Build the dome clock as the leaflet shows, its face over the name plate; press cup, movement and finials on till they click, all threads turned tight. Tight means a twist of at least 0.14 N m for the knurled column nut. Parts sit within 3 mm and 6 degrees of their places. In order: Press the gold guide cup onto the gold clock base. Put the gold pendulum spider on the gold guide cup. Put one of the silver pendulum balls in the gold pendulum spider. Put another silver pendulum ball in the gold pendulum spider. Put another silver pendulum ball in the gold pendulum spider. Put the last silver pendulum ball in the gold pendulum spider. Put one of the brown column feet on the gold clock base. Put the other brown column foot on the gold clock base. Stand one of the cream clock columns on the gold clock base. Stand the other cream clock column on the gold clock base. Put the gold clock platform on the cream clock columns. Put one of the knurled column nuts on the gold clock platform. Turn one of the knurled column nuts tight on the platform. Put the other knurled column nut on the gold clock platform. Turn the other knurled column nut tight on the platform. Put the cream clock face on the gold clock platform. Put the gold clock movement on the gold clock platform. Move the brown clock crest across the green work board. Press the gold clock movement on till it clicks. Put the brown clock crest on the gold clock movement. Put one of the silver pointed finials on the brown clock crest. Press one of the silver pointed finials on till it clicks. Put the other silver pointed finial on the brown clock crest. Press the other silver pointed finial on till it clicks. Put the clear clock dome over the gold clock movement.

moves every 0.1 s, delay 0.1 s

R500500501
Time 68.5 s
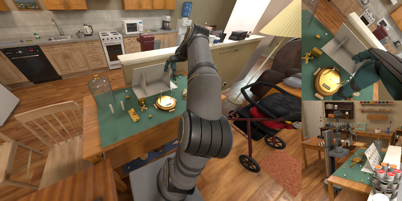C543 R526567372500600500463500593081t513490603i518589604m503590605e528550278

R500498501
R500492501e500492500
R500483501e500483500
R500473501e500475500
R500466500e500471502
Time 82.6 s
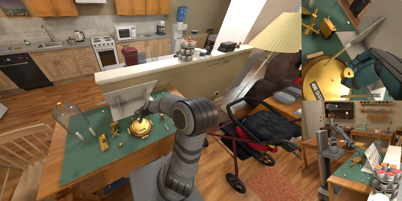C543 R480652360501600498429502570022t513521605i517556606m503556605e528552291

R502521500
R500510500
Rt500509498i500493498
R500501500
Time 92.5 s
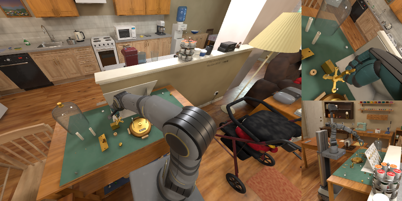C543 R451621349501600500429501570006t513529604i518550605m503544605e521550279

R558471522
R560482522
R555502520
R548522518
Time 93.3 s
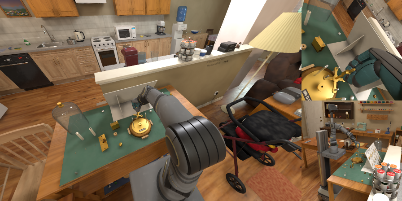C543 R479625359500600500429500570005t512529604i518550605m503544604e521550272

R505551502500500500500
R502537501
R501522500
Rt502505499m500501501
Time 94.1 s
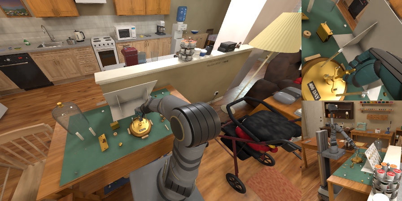C543 R481642360500600500429500570006t513529604i518550606m503545605e525550284

R500500501500502500500
R500501502500506501500t501504499
R501502502499508502500
R501503502
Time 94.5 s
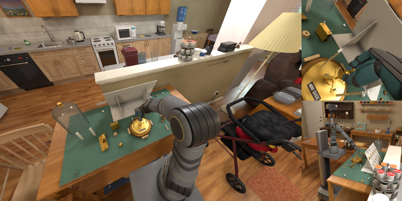C543 R481643360500600500431500572006t514528604i517550606m503545605e525550284

R501503502t500505499
R500503501
R500503501
R500503500m500499500
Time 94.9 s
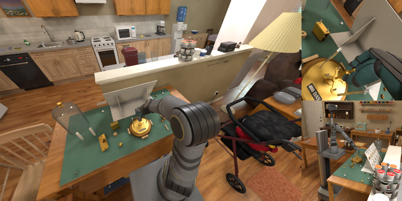C543 R481644360498600499434499575006t513529604i517550606m503545605e525551284

R500505500
R500506500t501505498i500494498
R500499501t501507498m500499499
hold
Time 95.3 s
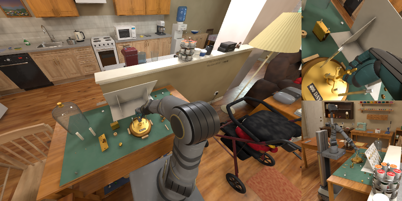C543 R481645360498600499434499575005t513529604i517550605m503544605e526551285

hold
hold
hold
hold
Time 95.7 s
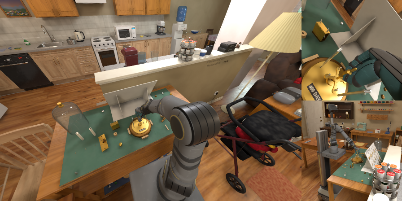C543 R481644360498600499434499575005t513529604i518550605m503544604e525551285

R501497500
R501495500
hold
hold
hold
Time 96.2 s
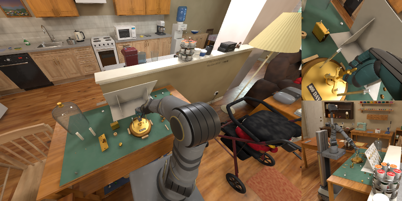C543 R481643360498600499434499575005t513529604i518550605m503544604e525550284

R500499501
hold
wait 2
R501501500500498501500
R501504500500494502500
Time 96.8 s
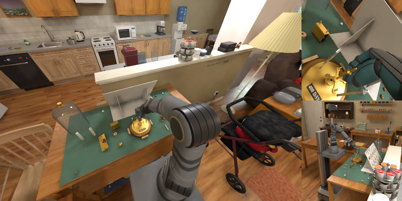C543 R481643360498600499434499575005t513529604i518550605m503544604e525550284

R500506500500491504500
R500505500500492503500
R500504500
R501503500500498501500
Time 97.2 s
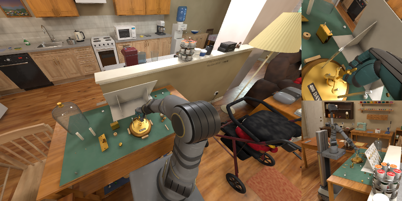C543 R481644360495600499428497570005t513529604i518550605m503544604e526551286

R500503501
R500503501
R500504501
R500505500
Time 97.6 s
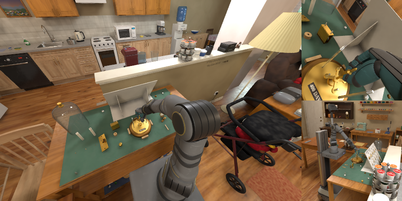C543 R481645360495600499428497569005t513529604i518550605m503544604e527551287

R501506500
R501506500
R501506501
hold
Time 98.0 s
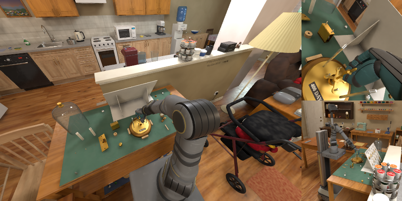C543 R481647360495600499428497569005t513529604i518550605m503544604e527551288

Rt500507498i500494498m500500501
hold
hold
Rm500500499
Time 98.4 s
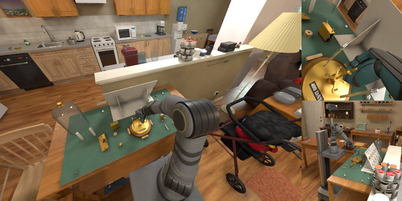C543 R481648360495600499428497569005t513529604i518550605m503544605e528552289

R500501500t500503499i500497499m500500499
R500501500500501500500t500499500i499500500m500501500
R500500500i500501500
R500499501500500500500t500498500i500502500m500502501
R500494501t500498500i500502500m500503500
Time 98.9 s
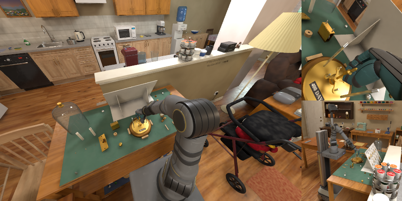C543 R481648360495600499428497569007t513528604i518551606m503545605e528552289

R500489501t500497500i500503500m500504500
R500489500t500497500i500503500m500504500
Rt500498500m500507500
hold
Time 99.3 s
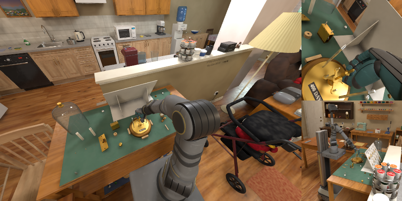C543 R481646360495600499428497569014t512525604i518554605m503549605e527551287

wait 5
R500500501
hold
hold
R500500501
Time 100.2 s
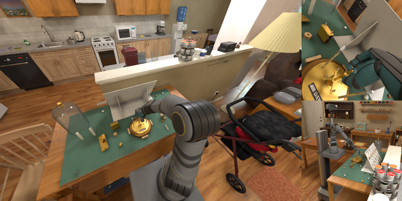C543 R481645360495600499428497569018t512524604i518555605m503554605e527551287

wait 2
Rt500499501i499502501
Rt500492502i499510502m500495497
Rt500480502i497522501m501483480
Rt500471499i496528498m502482465
Rt500473497i496524496m501489467
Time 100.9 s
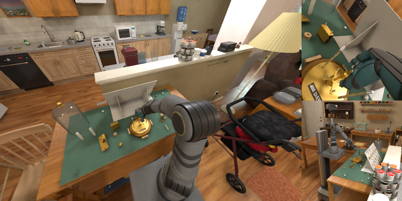C543 R481645360495600499428497569032t512512606i516570607m504542593e527551287

Rm501499479
Rm500501491
Rm500500496
Rm500500498
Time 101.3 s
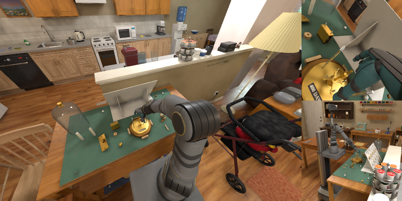C543 R481645360495600499428497569060t512490603i513589604m505537564e527551287

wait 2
R504491502
R509483505t501507502i500492502
R524479513500501500500t501513502i500486502
R540481520500502500500t500515501i500484501
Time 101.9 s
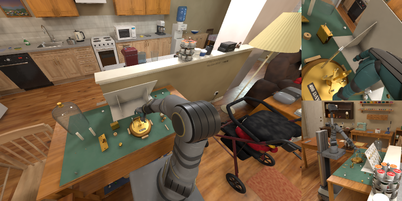C543 R482643360495600499428497569059t512490603i513587604m505537563e526551285

R555490527500503499500t500511500i500488500
R564498531500504499500t500508499i500489500
R568506532500505499500t500510499
R569510533500506499500t500510500
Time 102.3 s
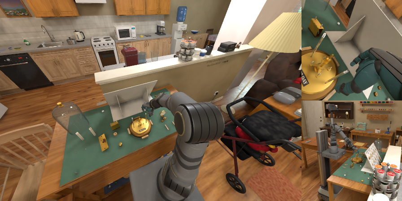C543 R496639367495600499429497571035t513506605i513570605m505537563e528551286

R570513533500506498500t500504500i500495500
R569514533500506498500t500503500
R569514533500506498500t500499500i500499500
R569514532501507498500t500504499i500495499m500500499
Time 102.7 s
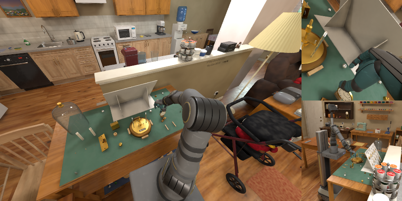C543 R517642377496600499434498575024t513514604i513563606m505537563e536554294

R569514532501507498500t500501500i500499500
R569514532501507498500t500502500i500497500
R569514533500506498500i500502500
R568514533500506498500
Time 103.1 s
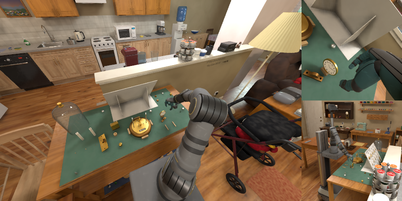C543 R538646387498600500439499579021t513516604i513561605m505537562e545560303

R568516533500506498500m500500501
R567519532501506498500
R563526530501505499500
R557531527501504499500
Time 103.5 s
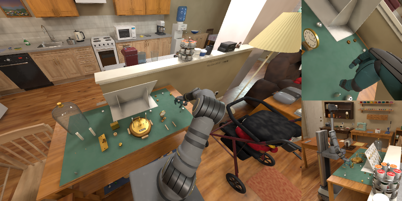C543 R560651398499600500444500583021t513516604i513562605m505537563e553570312

R542534520501503499500
R527531513
R513522507
hold
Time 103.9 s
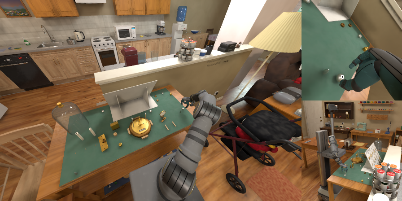C543 R575661405500600500447500585021t513516604i513563605m505537563e560584319

hold
hold
hold
hold
hold
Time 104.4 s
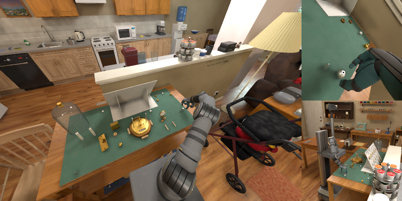C543 R576664406500600501448500585021t513516604i513563605m505537563e561587320

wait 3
R498505501
R497510502
R496516504
R497518504t500502500i500498500
R498517503
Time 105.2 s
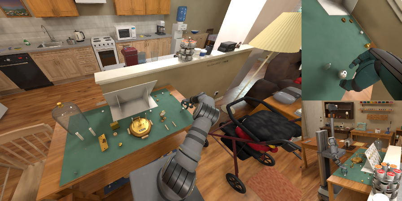C543 R576666406500600501448500585021t513516604i513563605m505537563e561588321

R499514502t500506499i500494499m500500498
Rt499500500i499500500m500500499
Rt500503500i500497500
Rt500500501i500500501m500500501
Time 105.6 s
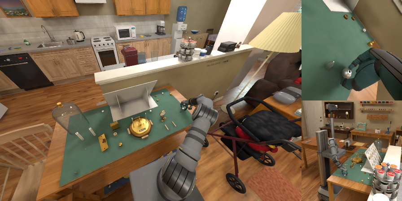C543 R575671407500600501448500585015t513520604i513559605m505537561e561591322

Rt500502500i500497500
Ri500499500
Rt500505500i500495500
hold
Rt500504500i500495500
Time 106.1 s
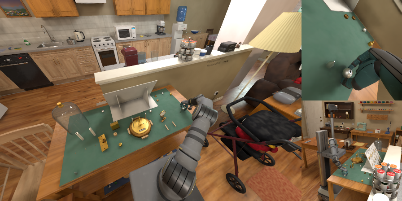C543 R575672407500600501448500585013t513522604i513557605m505536562e561591322

Rt500501499i500498499
Rt500505498i501494498m500500499
Rt500509497i501490497m500500497
R500498500t500511497i501490497
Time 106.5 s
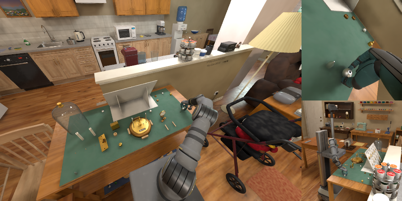C543 R575671407500600501448500585010t513523604i513555605m505536562e561591322

R499491500t501510498m500500497
R497480499m500500497
R488465495
R477454490500501500500m500500497
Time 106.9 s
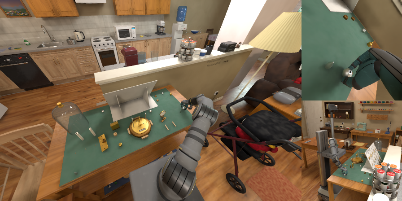C543 R575670407500600501448500585009t513524604i513554605m505537558e561590321

R463449484
R452451479499502500500
R445455475m500500498
R441458473499502500500
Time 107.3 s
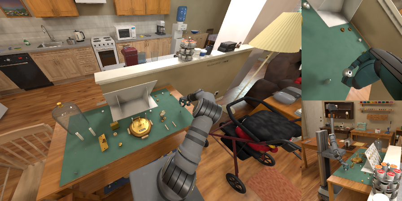C543 R566655403501600501449499586009t513524604i513554605m505537556e555576315

R439461472
R438462472500502501500m500501498
R437465472499502501500
R436468472499502501500
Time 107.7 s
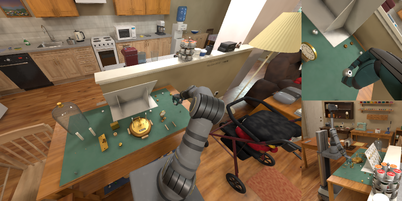C543 R548643394501600501451500587009t513524604i513554605m505537554e545561305

R435471471499502500500
R434475471500502500500
R433479470500502500500
R432483470500502500500
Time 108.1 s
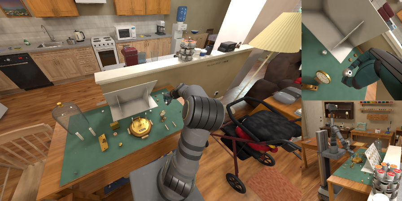C543 R528633386500600501453500588009t513524604i513554605m505538552e534553293

R431487470499502500500
R430491469499502500500
R430495469
R431499469500502501500
